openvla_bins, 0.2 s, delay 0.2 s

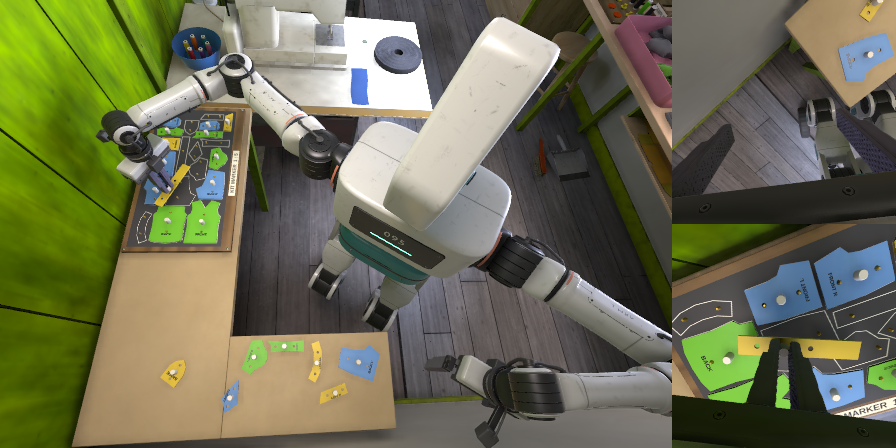R -512 -114 965, -9 41 91, 44 -80 40, 12. L 269 348 704, -9 40 91, -86 -49 14, 128. Base. Camera 958, 9 -40 -91

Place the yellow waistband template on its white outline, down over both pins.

128 99 144 130 117 106 17 128 128 128 128 128 128 255 128 128 128
